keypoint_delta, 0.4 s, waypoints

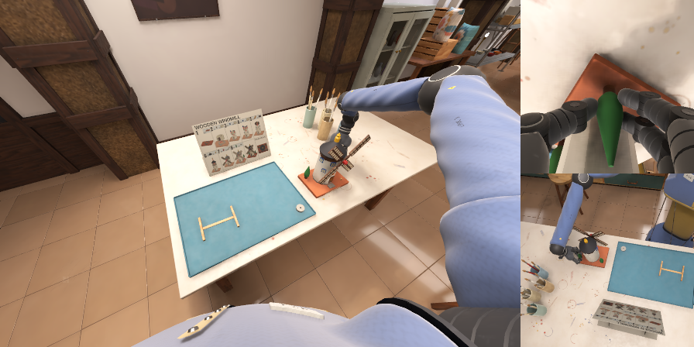R 416 709 743, -19 93 -33, 83 -2 -55, 20, tips 0 -21 177, 15 21 178, -15 21 178. Base. Head -3 47. Camera 776, 0 74 68, 100 0 0

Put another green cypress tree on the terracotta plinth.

R500505500512499492488500507t500512496i500492498m500490497 B500500500 E501500
